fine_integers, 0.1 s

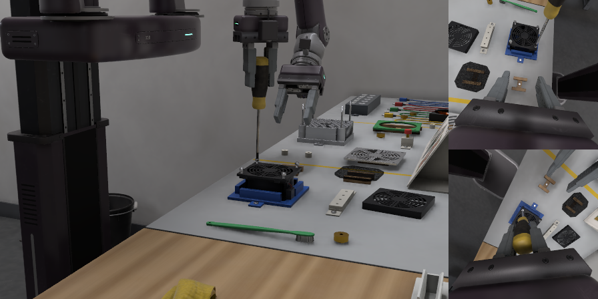R 343 -5 1033, -1 0 -100, 74 68 -1, 30. L 372 128 942, 1 -67 -74, -100 0 -1, 55. Base. Camera 731 -1068 1163, -39 89 -23, 92 40 0
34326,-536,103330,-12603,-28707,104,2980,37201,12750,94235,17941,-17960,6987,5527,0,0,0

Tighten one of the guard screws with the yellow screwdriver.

34365,-585,103150,-15290,-27357,111,0,37189,12739,94238,17940,-17964,6991,5527,-1,-4,1
